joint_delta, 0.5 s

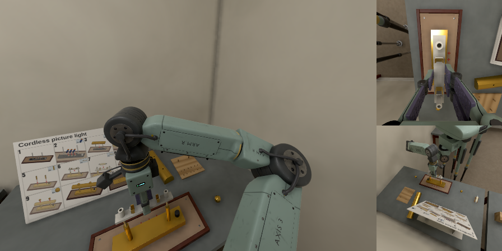R joints 40 107 -54 129 -53 105 -21, 475 149 163, 0 0 -100, 86 52 0, 23. Torso joints 614. Base. Camera 248 7 518, 91 7 -41, 8 -100 0

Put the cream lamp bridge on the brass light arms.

R505475462538462473506491 B500500500
